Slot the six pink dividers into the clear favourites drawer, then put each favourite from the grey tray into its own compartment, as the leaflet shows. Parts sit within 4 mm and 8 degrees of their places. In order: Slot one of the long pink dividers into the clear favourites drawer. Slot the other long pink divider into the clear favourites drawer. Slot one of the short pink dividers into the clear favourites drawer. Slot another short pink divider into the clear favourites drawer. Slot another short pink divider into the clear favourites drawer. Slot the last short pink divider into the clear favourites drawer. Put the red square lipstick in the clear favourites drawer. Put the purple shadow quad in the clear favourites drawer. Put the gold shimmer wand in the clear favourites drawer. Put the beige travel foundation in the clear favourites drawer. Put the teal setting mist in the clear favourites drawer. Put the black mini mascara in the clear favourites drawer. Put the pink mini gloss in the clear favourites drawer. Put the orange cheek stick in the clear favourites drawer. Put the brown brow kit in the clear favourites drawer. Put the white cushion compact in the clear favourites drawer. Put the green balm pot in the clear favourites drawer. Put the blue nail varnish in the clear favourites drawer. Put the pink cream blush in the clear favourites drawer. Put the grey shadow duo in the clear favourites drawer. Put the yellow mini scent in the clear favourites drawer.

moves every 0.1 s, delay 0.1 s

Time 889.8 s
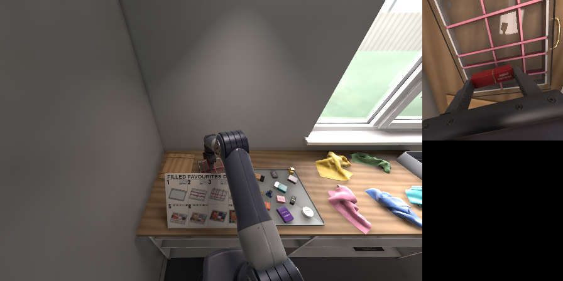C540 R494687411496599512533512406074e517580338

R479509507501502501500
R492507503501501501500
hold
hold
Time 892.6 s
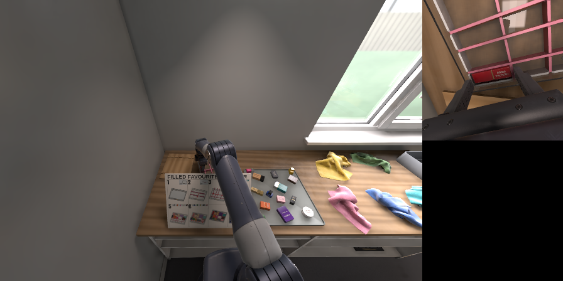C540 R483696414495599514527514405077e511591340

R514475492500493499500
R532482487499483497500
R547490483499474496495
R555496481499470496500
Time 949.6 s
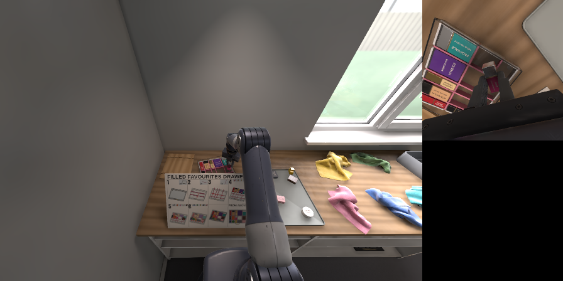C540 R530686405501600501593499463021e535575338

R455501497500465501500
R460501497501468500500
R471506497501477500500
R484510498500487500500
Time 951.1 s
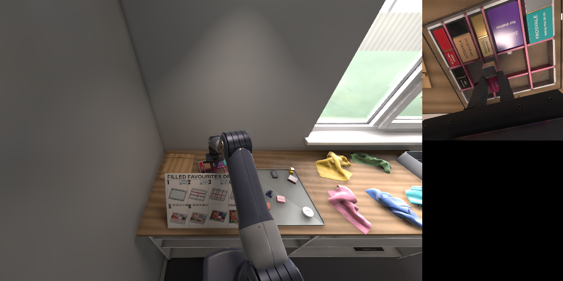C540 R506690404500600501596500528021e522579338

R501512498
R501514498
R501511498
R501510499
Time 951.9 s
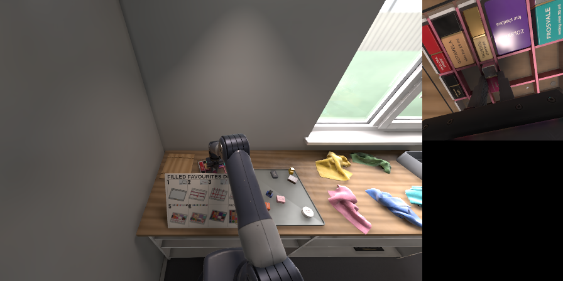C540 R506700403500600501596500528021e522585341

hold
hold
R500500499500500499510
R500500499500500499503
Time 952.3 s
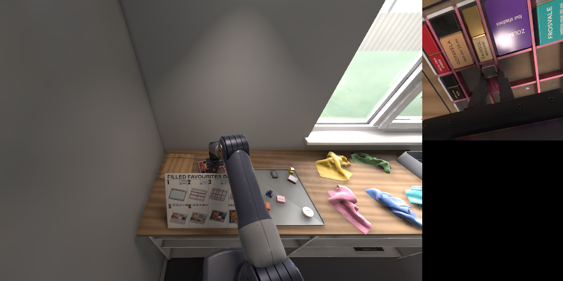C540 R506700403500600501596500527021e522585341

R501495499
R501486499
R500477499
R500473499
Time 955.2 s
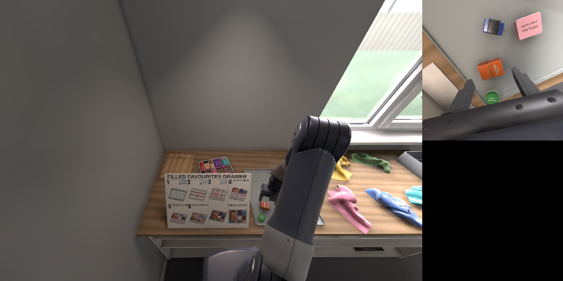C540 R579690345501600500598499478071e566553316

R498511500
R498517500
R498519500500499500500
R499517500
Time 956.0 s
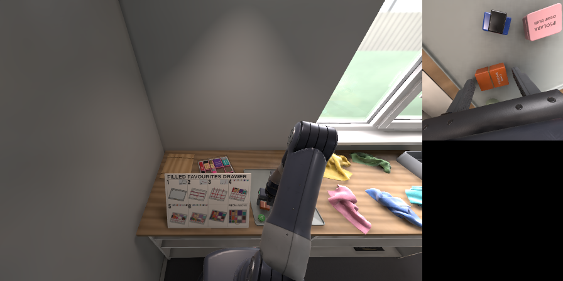C540 R578701345501600500598499479071e569561323

hold
R500499500500500500460
R500499500500500500460
R500500499500500500460
R500500499500500500460
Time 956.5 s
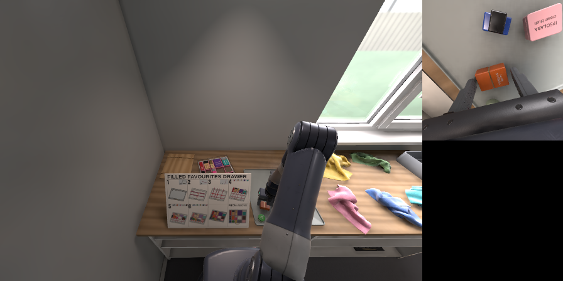C540 R578701345501600500598499479057e569561323

R500500499500500500460
R500500500500500500490
R500500500500500500490
R500500499500500500490
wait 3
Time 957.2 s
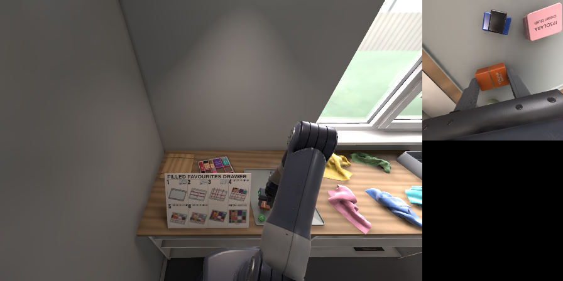C540 R578701345501600500598499479052e569561323

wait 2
R500488500
R500476500
R500468502500501500500
R501466508500503500500
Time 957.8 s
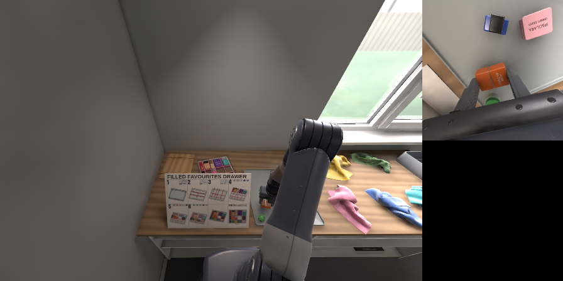C540 R578694346501600500598499479052e567557320

R503474525501507500500
R505484543501512500500
R505493553501516501500
R501498556502517501500
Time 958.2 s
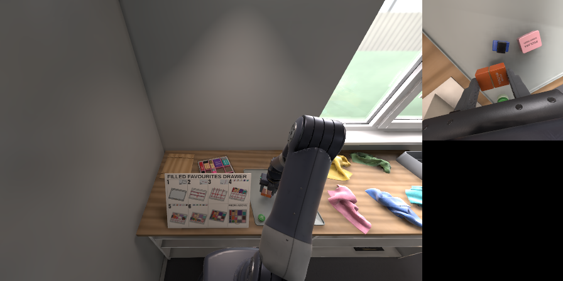C540 R580684360501600501594499465052e564553317

R489501553503518501500
R475501548503519501500
R461501536502518501500
R450501525502516501500
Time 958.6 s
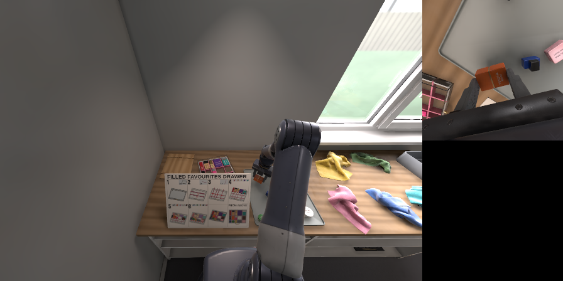C540 R572685382500600504580502440052e560561326

R446501517502514501500
R445500513502513502500
R443500512502514502500
R443501512501514502500
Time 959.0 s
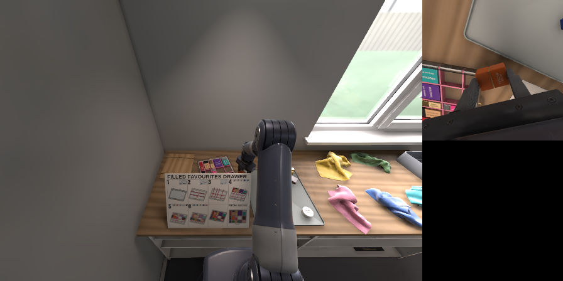C540 R548685389499600506565505424052e547563330

R444501512501513502500
R445501512501513502500
R444501512502513502500
R444501512502513502500
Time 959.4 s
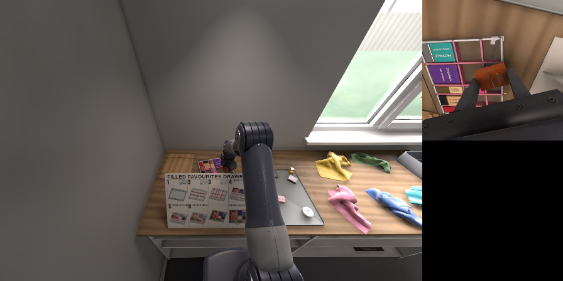C540 R519686395498600508546508411052e530567333

R446500511501513502500
R450501510501512502500
R465506507501509501500
R481510504501505501500
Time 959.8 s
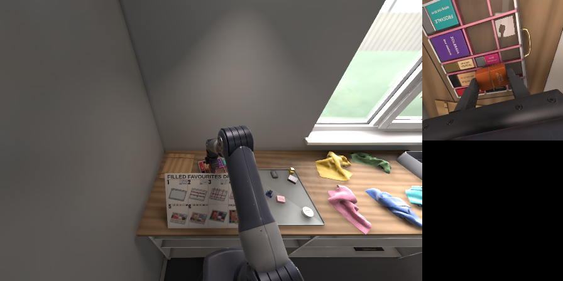C540 R500687399498599510531510405052e521571333

R493507502
hold
hold
hold
R501506499
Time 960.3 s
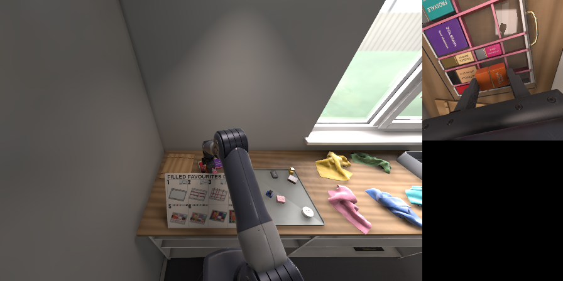C540 R497690400498599511528511405052e517574335

R501514499
R501516500
R501513500500500501500
R501512499
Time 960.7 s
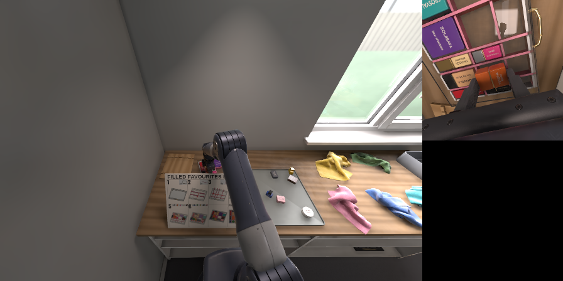C540 R497696400498599511528511405052e517579337

R501511499
R501506499
hold
hold
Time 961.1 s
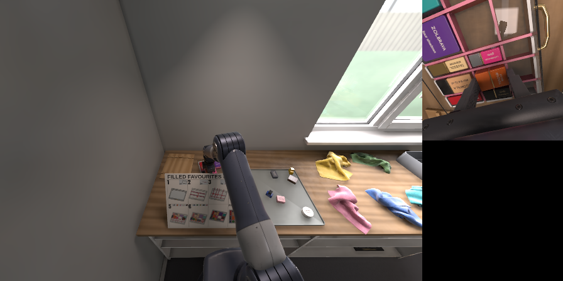C540 R497699400497599510528511405052e517581338

hold
R501500499500500500510
R501500499500500500503
R501495498
R501486497
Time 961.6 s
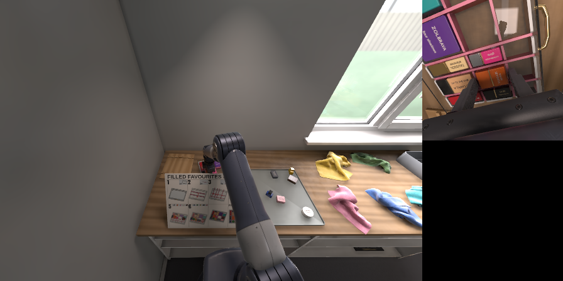C540 R497699400497599510528510405055e517580338

R501478497
R501474497
R510475496500499500500
R526478495500497499500
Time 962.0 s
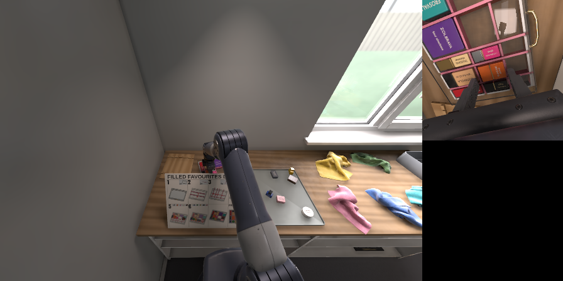C540 R497691399497599510528511405055e518575335

R541486495499495499516
R552494495499494499500
R559499495499494499500
R560500496499493499500
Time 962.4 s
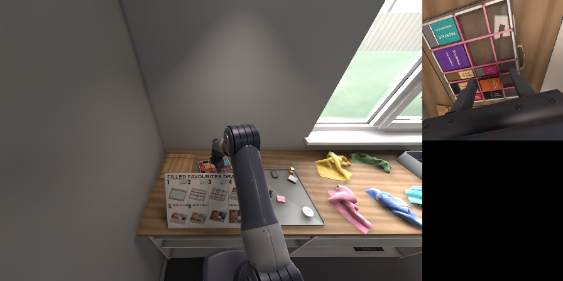C540 R516685398498600509535509407070e530567333

R559500496499493499500
R559500495499493499500
R559500495499493499500
R558500495499493499500
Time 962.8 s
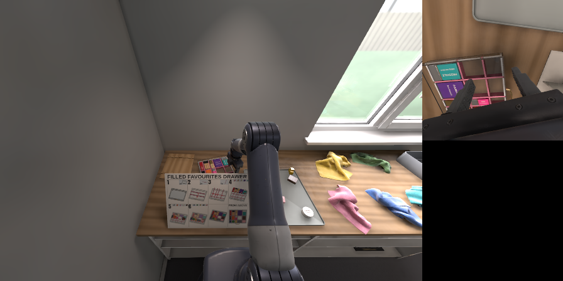C540 R539686397498600507544507411071e541567333

R558500495499494499500
R559500495499494499500
R559500495499493499500
R559500495499493499500
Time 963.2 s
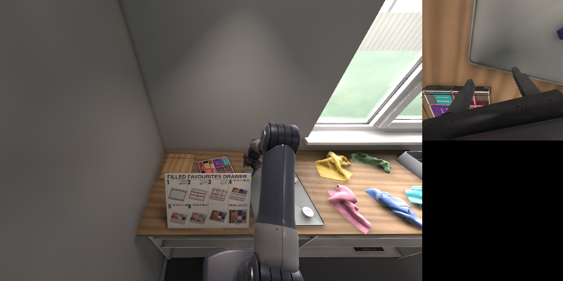C540 R565686395498600505553506415071e555568333

R559500495499493498500
R558501495499493498500
R557501495499494499500
R559500495499494499500
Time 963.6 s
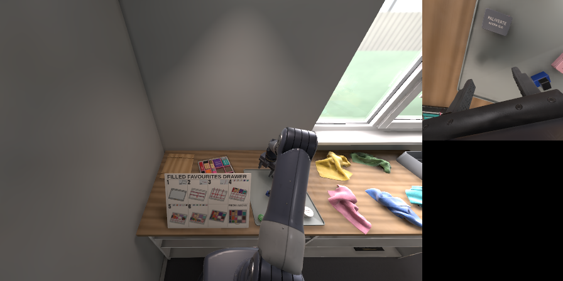C540 R591687394499600503562503422071e569573332

R559500495499493499500
R558500495499493499500
R557500495499493499500
R555500495499493499500
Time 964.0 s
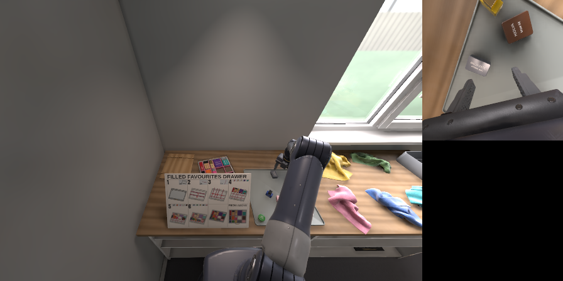C540 R617687393500600501570501428071e582581331

R546503496499495499500
R529508497500497499500
R513509498
R504504499
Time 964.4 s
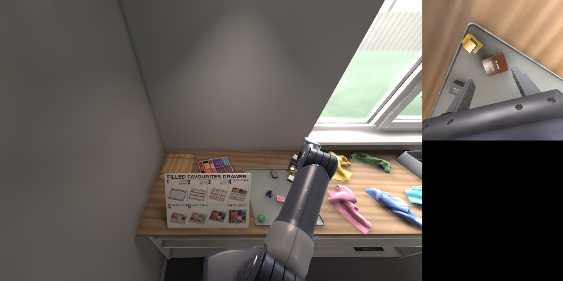C540 R636689392500600500575500434071e592593330

R500500500500500500500
hold
hold
R499507499
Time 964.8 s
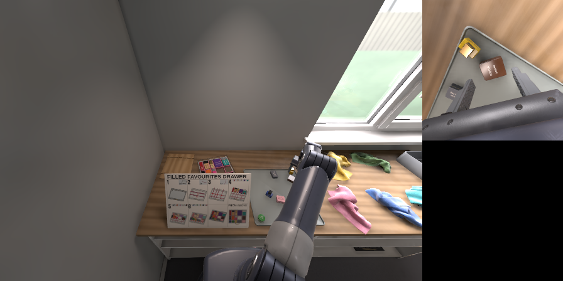C540 R637690392500600500576500434071e593595330

R499515498
R499519498500499500500
R500518499
R500515499
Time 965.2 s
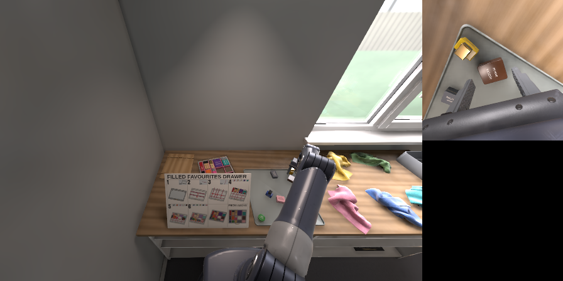C540 R637696391500600500576500435071e593599330

R499511499
R499505499
hold
hold
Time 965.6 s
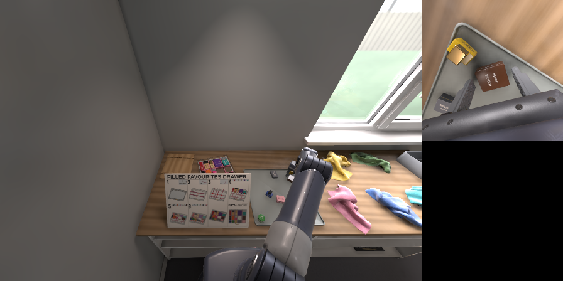C540 R637701391500600500576500435071e594602331

R500499499500500500460
R500499499500500500460
R500499499500500500460
R499499499500500500460
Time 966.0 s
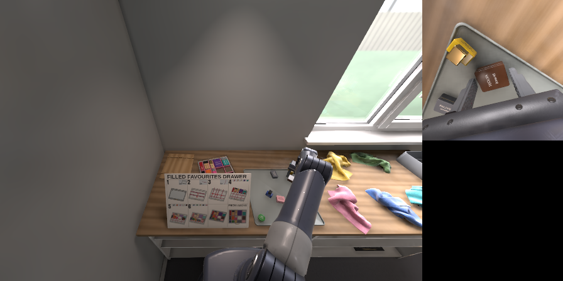C540 R637701391500600500576499435057e594603331

R499499499500500500490
R499499500500500500490
R500499500500500500490
hold
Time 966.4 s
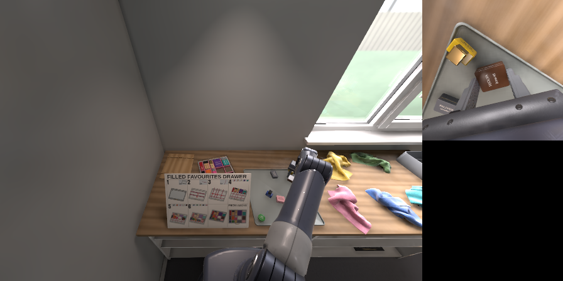C540 R637701391500600499576499435052e594603331

hold
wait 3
R499499499
R498499498
hold
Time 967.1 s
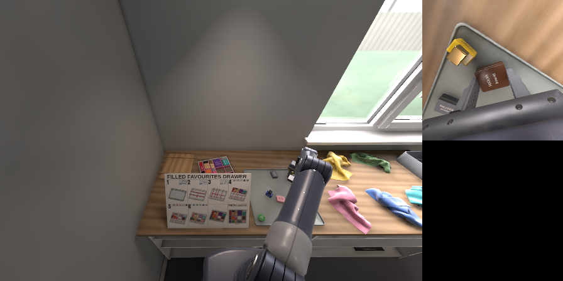C540 R637701391500600499576499435052e594603331

hold
hold
R499488499
R499475500
R496466500501501499500
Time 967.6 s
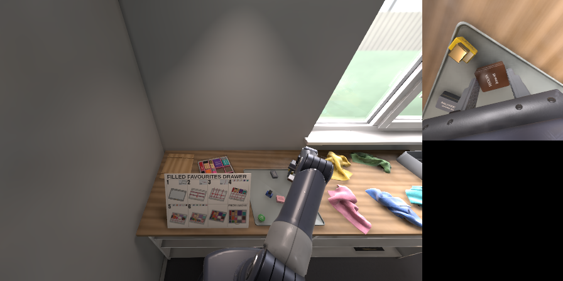C540 R637698391500600499576499435052e593601331

R490465500500502500500
R472473504501504501500
R454486508501507501500
R444495510501509500500
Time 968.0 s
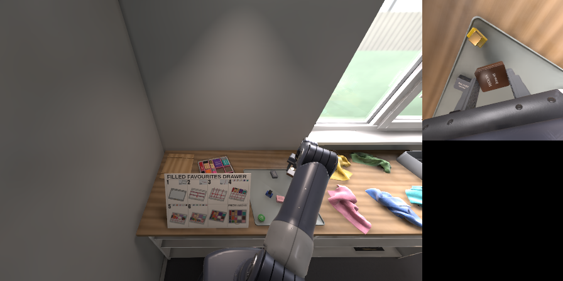C540 R628686393500600501573501431052e589589330

R442499511501509500500
R442500511502509501500
R442500510502509502500
R441500510502509502500
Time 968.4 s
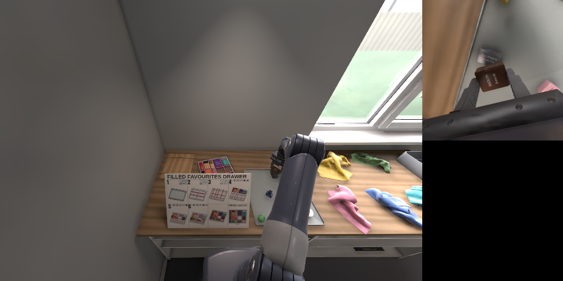C540 R603686397500600503562503422052e576579332

R442500510502509501500
R442500511502509501500
R442501510501509501500
R442501510501509501500
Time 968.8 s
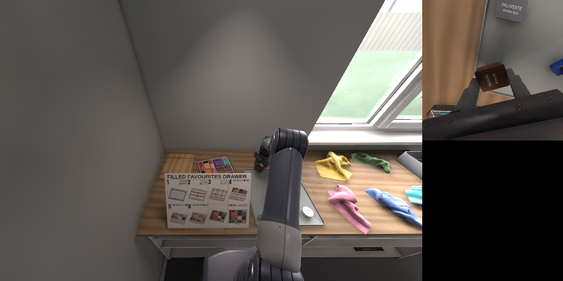C540 R577686402499600506551505414052e563574335

R442500510502509502500
R443500510502509502500
R442500511502509502500
R444501510501508502500
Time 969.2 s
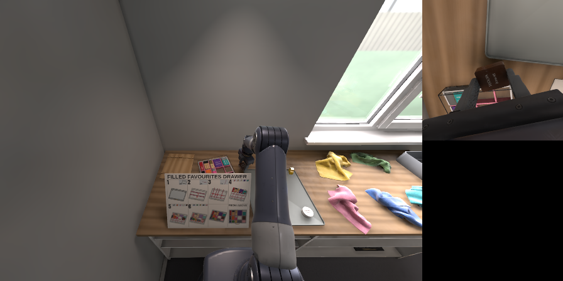C540 R551687406498600508538509408052e549573337

R448501509501508501500
R462506506501506501500
R479510503501503501500
R493507501
